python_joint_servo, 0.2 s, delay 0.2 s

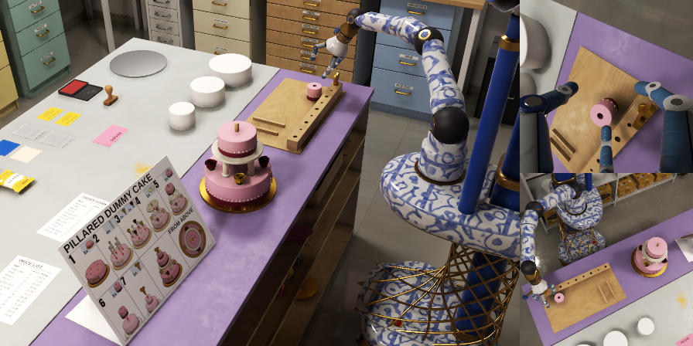R joints 65 65 60 57 137 -56 -21, 636 -395 119, 46 0 -89, -89 1 -46, 92, tips 0 -54 147, 47 27 147, -47 27 146. Torso joints 498. Base. Camera -163 1659 1245, 37 -71 -60, -88 -47 0
arm.servo_j([1.131, 1.130, 1.053, 0.989, 2.394, -0.980, -0.364])
arm.gripper.move(0.092)
arm.move_thumb(0.000, -0.054, 0.147)
arm.move_index(0.047, 0.027, 0.147)
arm.move_middle(-0.047, 0.027, 0.146)
torso.move(0.498)
base.move(0.000, 0.000, 0.000)

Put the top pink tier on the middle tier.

arm.servo_j([1.113, 1.055, 1.009, 1.105, 2.419, -0.921, -0.282])
